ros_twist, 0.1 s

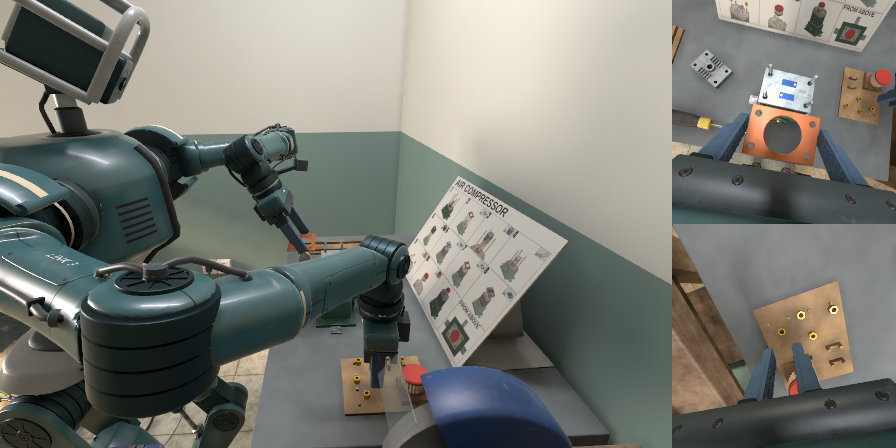R 516 -183 62, 0 0 -100, 11 99 0, 22. L 391 69 193, 50 0 -86, -1 -100 0, 83. Base. Camera 432 -598 497, 4 92 -38, 100 -5 -1

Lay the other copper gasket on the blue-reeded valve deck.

right_twist: {linear: {x: 0.000, y: 0.000, z: 0.000}, angular: {x: 0.00, y: 0.00, z: 0.00}}
right_gripper: {position: 0.022}
left_twist: {linear: {x: 0.096, y: -0.002, z: 0.000}, angular: {x: 0.00, y: 0.00, z: 0.00}}
left_gripper: {position: 0.080}
cmd_vel: {linear: {x: 0.000, y: 0.000}, angular: {z: 0.00}}
